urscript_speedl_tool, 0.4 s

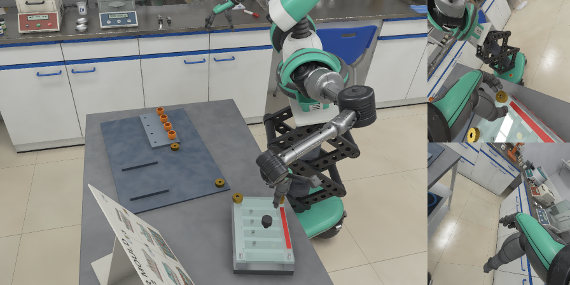R 47 638 1676, 0 100 0, -100 0 2, 96, tips 15 -12 123, 21 106 124, 4 106 125, -13 107 122, -28 104 102. L 208 769 743, 1 100 0, -40 0 -92, 41, tips 15 -19 124, 24 -75 126, 6 -74 125, -10 -40 66, -21 -39 59. Base. Camera 844, 2 61 79, 100 -3 0

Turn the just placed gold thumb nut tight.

speedl(in_tool([0.000, 0.000, 0.000, 0.00, 0.00, 0.00]), a=5) # right
rq_move(0) # right
set_thumb([0.000, 0.000, 0.000]) # right
set_index([0.000, 0.000, 0.000]) # right
set_middle([0.000, 0.000, 0.000]) # right
set_ring([0.000, 0.000, 0.000]) # right
set_little([0.000, 0.000, 0.000]) # right
speedl(in_tool([-0.001, -0.003, 0.000, 0.00, -0.01, -1.59]), a=5) # left
rq_move(149) # left
set_thumb([0.000, 0.000, 0.000]) # left
set_index([0.000, 0.000, 0.000]) # left
set_middle([0.000, 0.000, 0.000]) # left
set_ring([0.000, 0.000, 0.000]) # left
set_little([0.000, 0.000, 0.000]) # left
set_base([0.000, 0.000, 0.000])
